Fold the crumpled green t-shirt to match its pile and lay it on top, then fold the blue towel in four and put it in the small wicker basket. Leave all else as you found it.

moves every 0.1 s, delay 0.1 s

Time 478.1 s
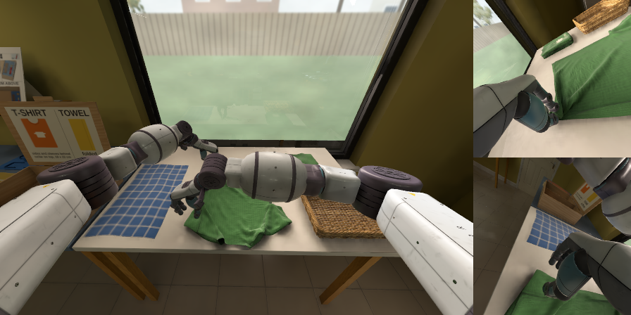C535 R454629342500600500405500533044t521525653i530590655m506591655e592573316 L464634428505600502405506470000t523451653i538439655m506439654e405565317 E500535

R500514501
R500514500
R500512500
R500507500
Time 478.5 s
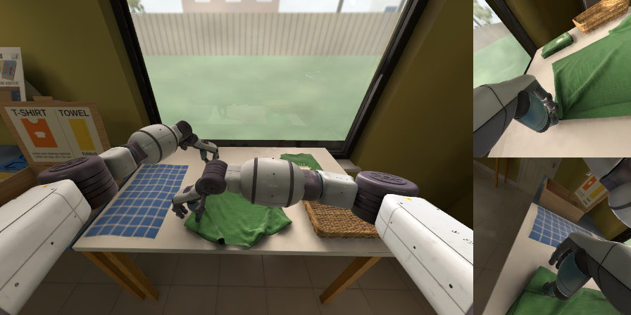C535 R454635342500600499405500533044t521525653i530590655m506591655e592576315 L464634428505600502405505470000t523451653i538439655m506439654e405565317 E500535

R500503500
hold
hold
Rt500505500i500496500m500496500
Rt500506500i500494500m500494500
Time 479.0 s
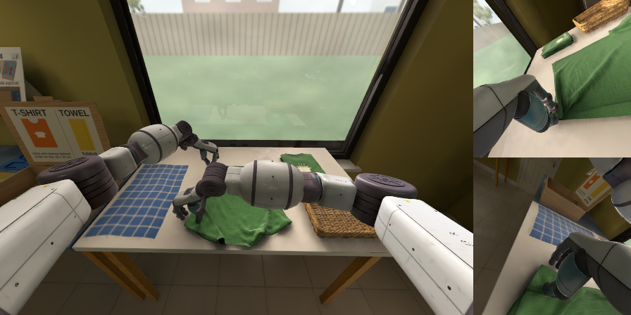C535 R454637342500600500405500533043t521526653i530590655m506590655e592577315 L464634428505600502405506470000t523451653i538439655m506439654e405565317 E500535

Rt500506500i500494500
Rt500505500i500494500m500494500
Rt500505500i500494500m500494500
Rt500505500i500494500m500494500
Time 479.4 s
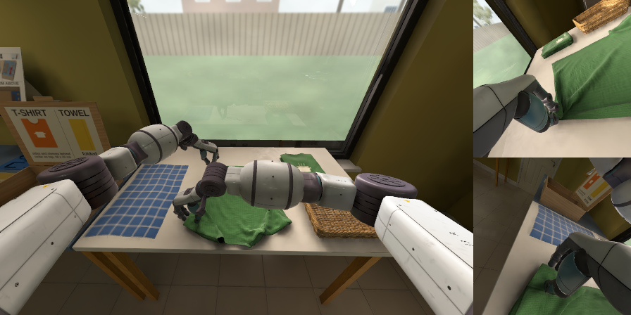C535 R454637342500600500405500533029t521532654i530582655m506582655e592577315 L464634428505600502405506470000t523451653i538439655m506439654e405565317 E500535

Rt500505500i500494500m500494500
Rt500505500i500494500m500494500
Rt500506500i500494500m500494500
Rt500506500i500493500m500494500
